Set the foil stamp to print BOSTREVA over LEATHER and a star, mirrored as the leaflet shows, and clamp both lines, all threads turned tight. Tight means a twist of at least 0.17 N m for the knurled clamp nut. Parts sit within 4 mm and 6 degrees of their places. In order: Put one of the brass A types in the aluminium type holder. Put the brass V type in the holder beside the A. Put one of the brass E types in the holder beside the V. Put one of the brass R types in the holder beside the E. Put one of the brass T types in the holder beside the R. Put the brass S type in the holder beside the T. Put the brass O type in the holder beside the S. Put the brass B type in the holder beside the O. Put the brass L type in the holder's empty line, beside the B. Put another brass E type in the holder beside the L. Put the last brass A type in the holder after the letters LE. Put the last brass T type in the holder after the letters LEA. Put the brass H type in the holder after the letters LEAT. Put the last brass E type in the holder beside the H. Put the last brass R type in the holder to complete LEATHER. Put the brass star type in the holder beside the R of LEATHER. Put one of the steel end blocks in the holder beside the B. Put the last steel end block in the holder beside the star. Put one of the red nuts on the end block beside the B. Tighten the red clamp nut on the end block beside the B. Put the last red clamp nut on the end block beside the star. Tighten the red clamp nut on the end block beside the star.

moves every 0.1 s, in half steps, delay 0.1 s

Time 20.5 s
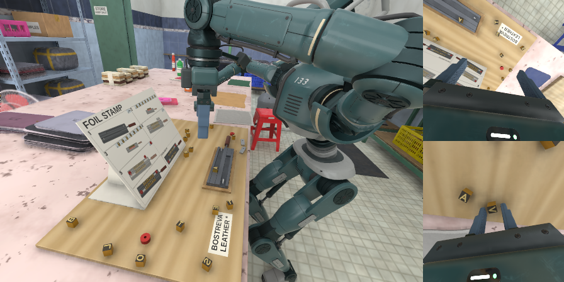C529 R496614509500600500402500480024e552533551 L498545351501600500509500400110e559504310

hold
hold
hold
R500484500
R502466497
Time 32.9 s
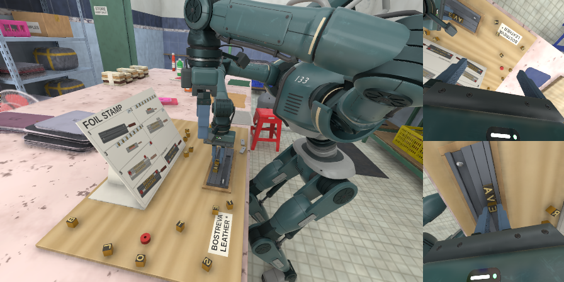C529 R513609405500600500402500518017e511528475 L498545351501600500509500400110e559503310

R498510496
R498506495
R499504497
hold
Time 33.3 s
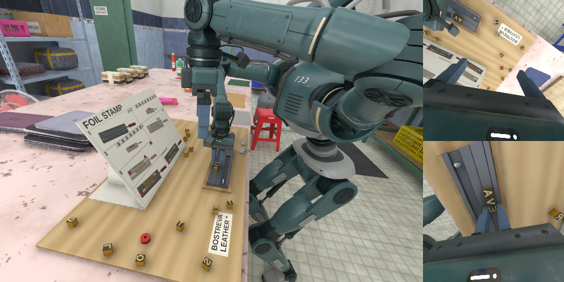C529 R513611404500600500402500519017e511529474 L498545351501600500509500400110e559503310

hold
R498502499498500499510
R498502499498500499508
hold
hold
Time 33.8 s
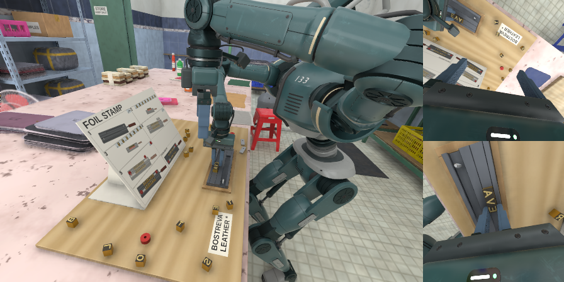C529 R513611404500600499402500519017e511529474 L498545351501600500509500400110e559503310

hold
hold
hold
hold
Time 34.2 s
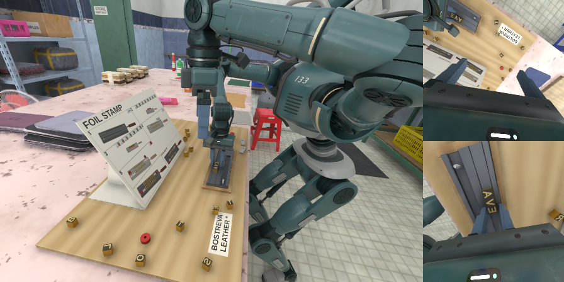C529 R513611404500600499402500519025e511529474 L498545351501600500509500400110e559503310

R502492501
R502476501
R507458520500504500500
R516450553501512498500
R530458586502530497507
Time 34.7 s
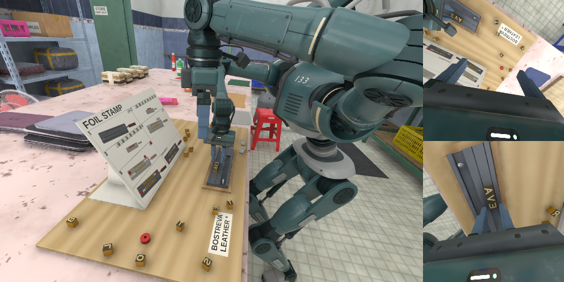C529 R514604409500600499403501523025e511524481 L498545351501600500509500400110e559503310

R537478613501550494500e514466605
R541496627502568492500
R543504630504580489500
R546506630507586488500
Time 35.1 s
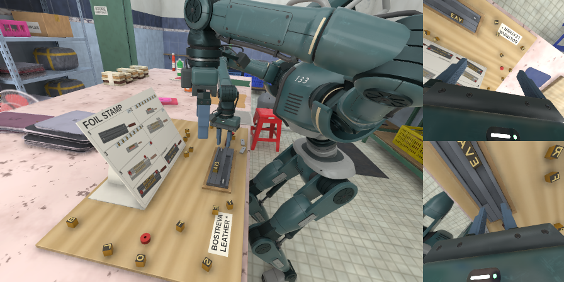C529 R522601431504600499419504558032e516519506 L498545351501600500509500400110e559503310

R545508631509588489500e556496619
R543510628510586490500e568500619
R540510619510580490500e578512613
R535508596509564492500e574516593
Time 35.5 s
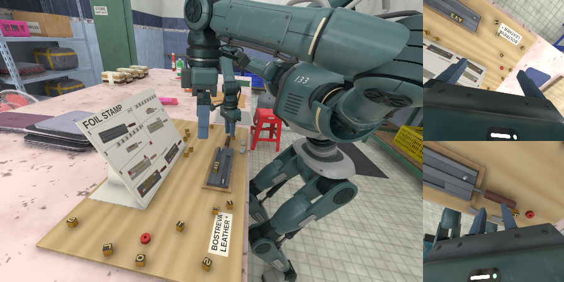C529 R532602459512599499471504595032e530519532 L498545351501600500509500400110e559504310

R524504564508544493500e554520563
R512502536505524496500
R505502516504510498500
hold
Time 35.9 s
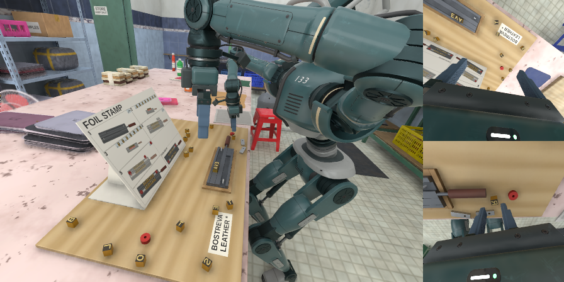C529 R536603471516599499499501600032e539523541 L498545351501600500509500400110e559503310

hold
R504516498
R509532496500498500500
R511540497e486526492
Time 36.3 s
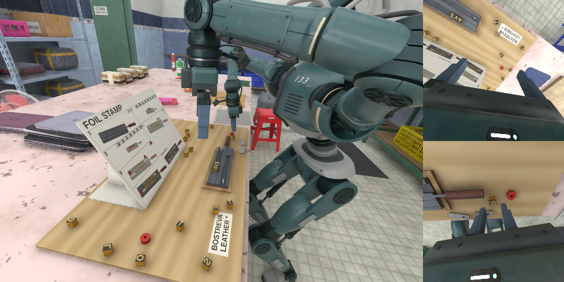C529 R537605471516599500499500600032e537524540 L498545351501600500509500400110e559503310

R510538499e490534497
R507530499e495532497
R504522500
R503514499
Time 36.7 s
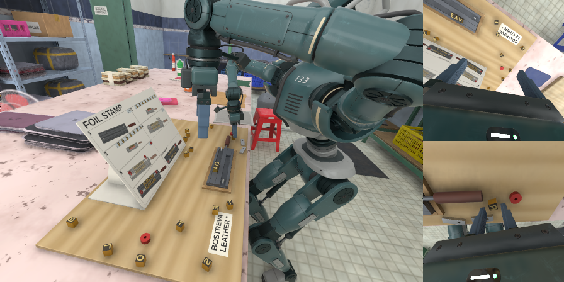C529 R539613471516599500498500600032e535530540 L498545351501600500509500400110e559504310

hold
R500502500
R500502500
R500502500500500500477
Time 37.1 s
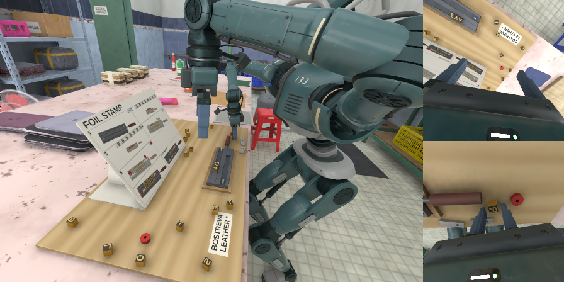C529 R539614471516599500498500600032e535530540 L498545351501600500509500400110e559504310

hold
hold
hold
hold
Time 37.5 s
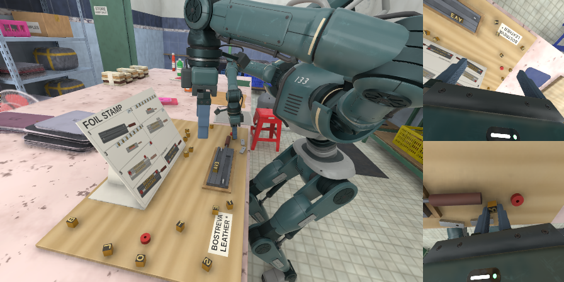C529 R539614471516599500498500600017e535530540 L498545351501600500509500400110e559504310

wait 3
R500482500
R498464495
R490444473502494501500
R479436447502486501500
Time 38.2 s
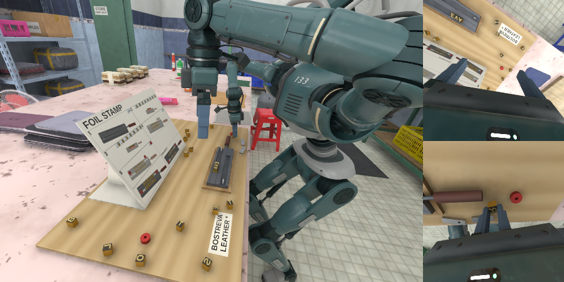C529 R539609469516599500498500600017e534527538 L498545351501600500509500400110e559504310

R466450414499468502500
R456474388498446503500e417472379
R453492377499426502500e420482358
R452498374499414502500e436500358
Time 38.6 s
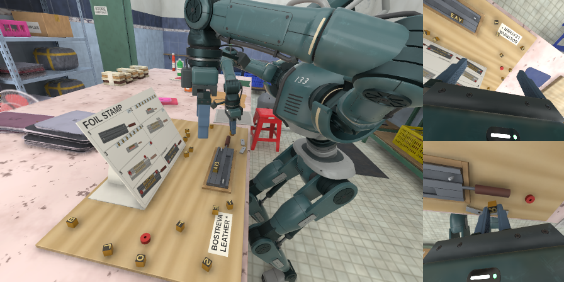C529 R530600450513599505467500594017e518521514 L498545351501600500509500400110e559503310

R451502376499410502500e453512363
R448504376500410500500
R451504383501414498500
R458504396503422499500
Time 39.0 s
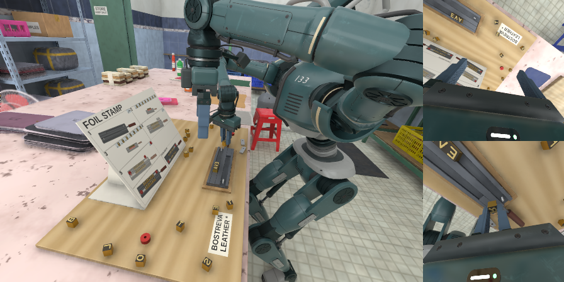C529 R519600420507599513412500547017e511524484 L498545351501600500509500400110e559503310

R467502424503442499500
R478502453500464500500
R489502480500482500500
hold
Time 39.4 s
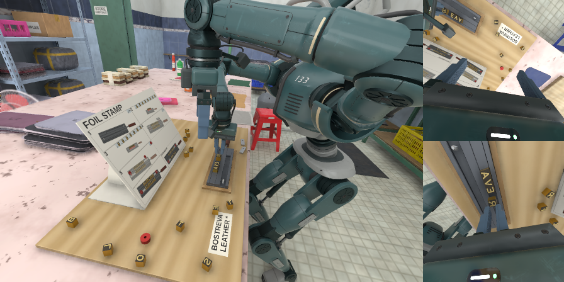C529 R514601408503599516402500519008e511526472 L498545351501600500509500400110e559503310

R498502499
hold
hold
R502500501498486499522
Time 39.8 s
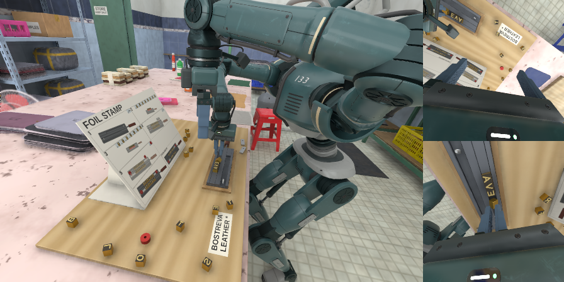C529 R514601408503599516402500518008e511527471 L498545351501600500509500400110e559503310

R501502503496468495500
R502504505492442493500
R502504508489420491500
R502504508486404492500
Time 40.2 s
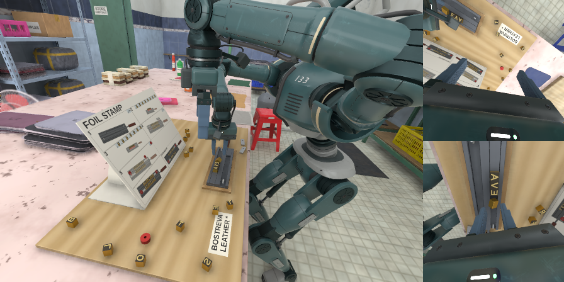C529 R514601409502599512403505477030e511528475 L498545351501600500509500400110e559503310

R504506509485396494500
R505506507487396495500
R502504508489406499500
R502504505493432501500
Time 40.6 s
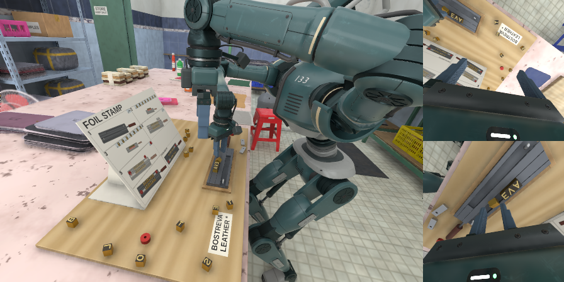C529 R515603411500600502451502413030e510531482 L498545351501600500509500400110e559503310

R502502504496458500500
R502500501497480501500
R500500500
R500500500500500500500
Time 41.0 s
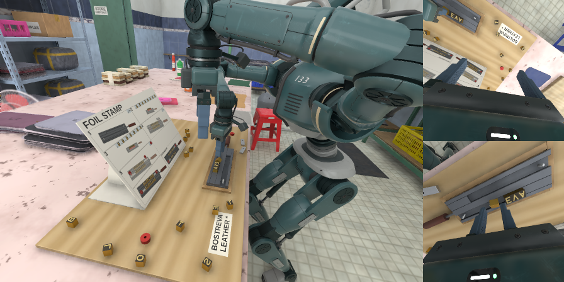C529 R515603411500600500463500407030e510532484 L498545351501600500509500400110e559503310

hold
R500502500
R500514500
R500528500
R500532500
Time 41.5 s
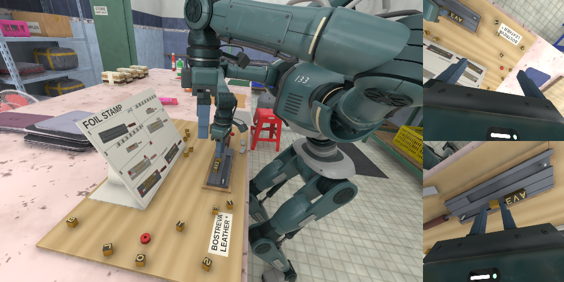C529 R515606411500600500463500407030e510533484 L498545351501600500509500400110e559503310

R500530500
R502522501
R500514500e500498496
R500508500e500496496
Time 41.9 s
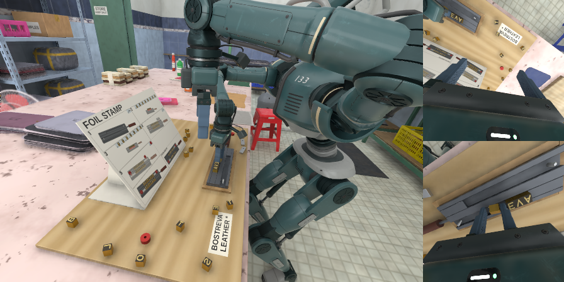C529 R515611411500600500463500407030e510535483 L498545351501600500509500400110e559504310

R500504500500498500483
R501502498
R499500497
hold
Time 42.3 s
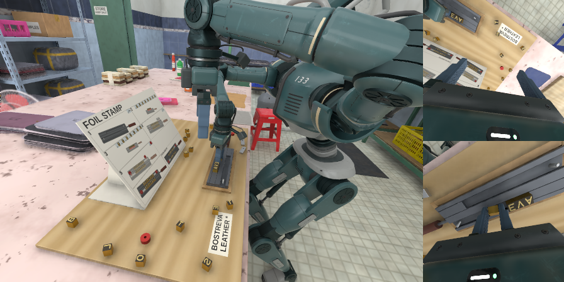C529 R515611411500600500464500407022e510536483 L498545351501600500509500400110e559504310

hold
hold
R500488500
R499472502
R495452513499502497500
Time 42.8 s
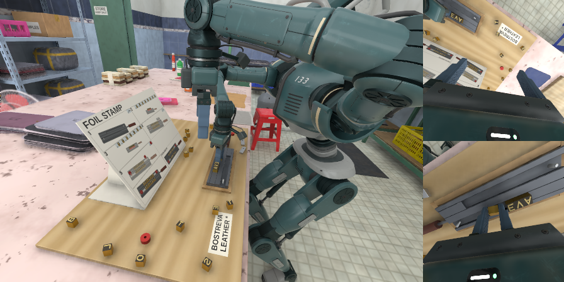C529 R515610411500600500463500407022e510534483 L498545351501600500509500400110e559504310

R489442531498502495500
R475460560489506487500
R466490584481512477500
R463512594474518465500
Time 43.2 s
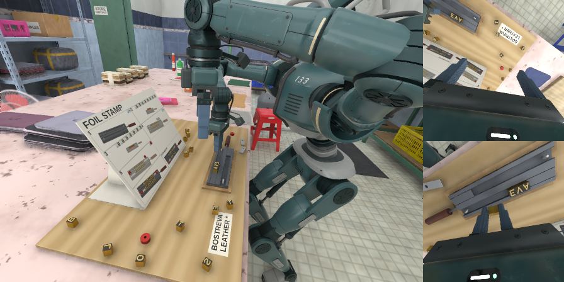C529 R510601423510599492458496409022e512533501 L498545351501600500509500400110e559504310

R466520593468520454500
R467522591467522449500
R468520590467522449500
R469518583470518451500
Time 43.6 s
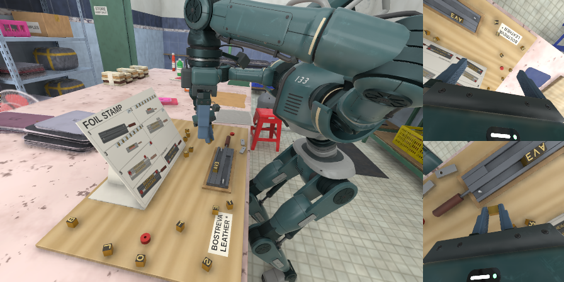C529 R503605443540584464442494419022e522546524 L498545351501600500509500400110e559504310

R473516572475514456500
R480510551482510467500e507524504
R488506530491506479500
R495502513496502491500
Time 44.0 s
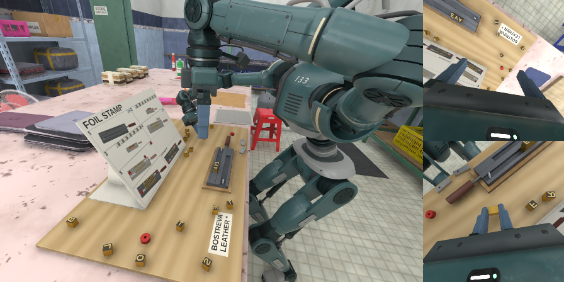C529 R498607454556566449434498425022e525552527 L498545351501600500509500400110e559503310

R500502504
hold
hold
R501514498
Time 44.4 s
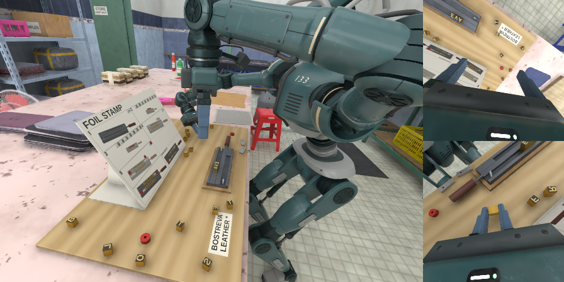C529 R498607455557565449434499425022e525553527 L498545351501600500509500400110e559503310

R502526497
R502528497
R498522499502500501500
R500518500
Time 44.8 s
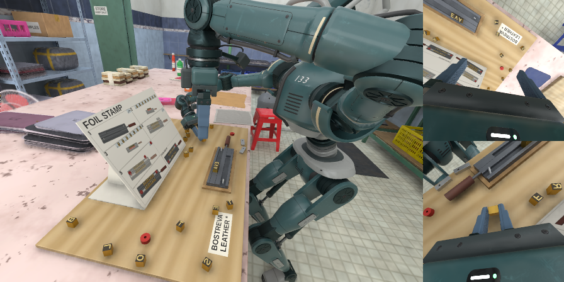C529 R499612455557565449434499425022e525555525 L498545351501600500509500400110e559503310

R500512500
R500508500
R500506500
R500504500
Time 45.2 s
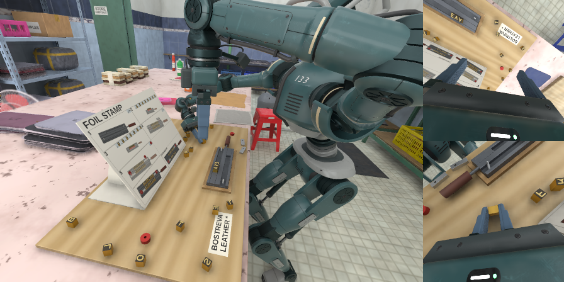C529 R499615455556565450434499425022e525556525 L498545351501600500509500400110e559503310

hold
hold
R500502500500500500512
hold
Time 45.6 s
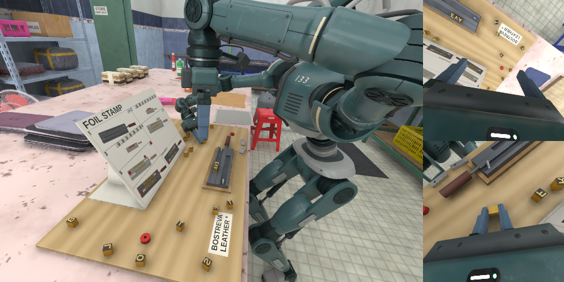C529 R499615455557565450434499425031e525556525 L498545351501600500509500400110e559503310

hold
hold
hold
R500496500
R500492500
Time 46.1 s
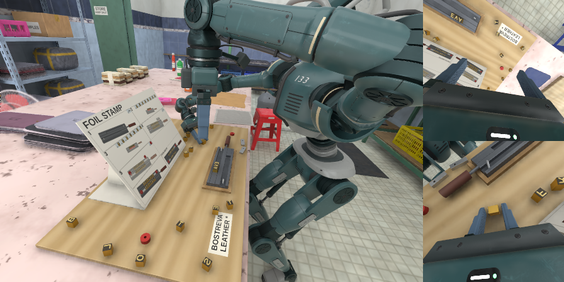C529 R499615455557565450434499425034e525556525 L498545351501600500509500400110e559503310

R500486500
R500484500500500500496
R500482500
R500480500
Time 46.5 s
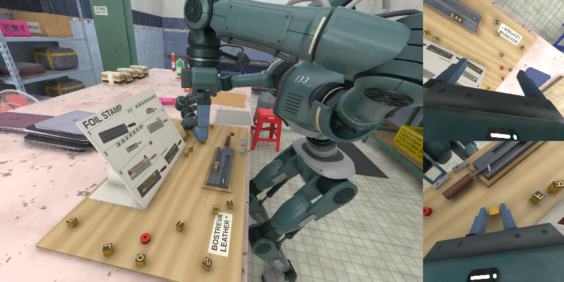C529 R499611454556565449434499425030e525555526 L498545351501600500509500400110e559503310

R500480500502504501500
R499482502508512502500
R497482501513522505500
R497484501519536506500
